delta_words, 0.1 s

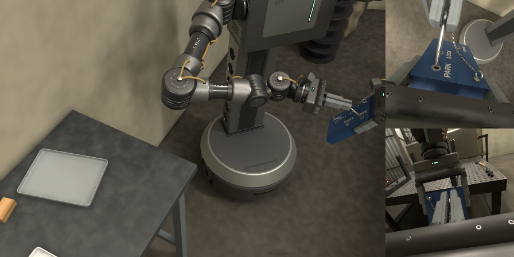R 455 795 746, 94 3 -34, -34 1 -94, 5. L 516 850 748, -42 89 17, 35 -1 94, 100. Camera 1047, 0 77 64, 100 0 0

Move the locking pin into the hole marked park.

R right 5 down 3 near 1 tipaway 0 close 5 L up 3 away 1 tipaway 0 close 10
